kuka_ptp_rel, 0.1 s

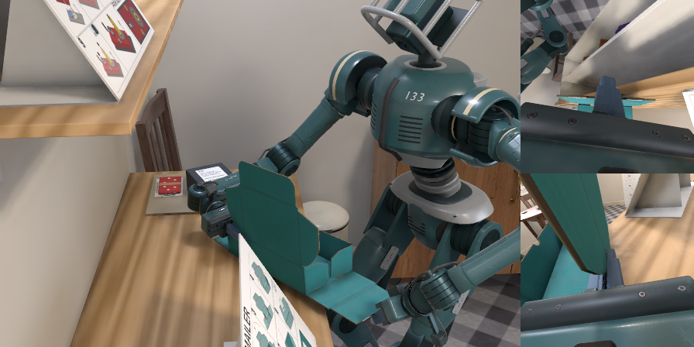R joints 33 22 -23 63 -71 87 -89, 502 -97 854, -10 98 -18, 99 10 -1, 3. L joints 85 72 -123 100 -41 40 -105, 389 265 794, 6 -69 -72, 99 -4 12, 0. Torso joints 370. Base. Camera 1213 1082 1670, -49 -76 -42, -84 55 -2

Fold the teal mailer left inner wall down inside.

R: GRIP(0.0)
L: PTP_REL {A1 -0.39, A2 -0.38, A3 0.84, A4 0.48, A5 0.07, A6 -0.26, A7 -1.67}
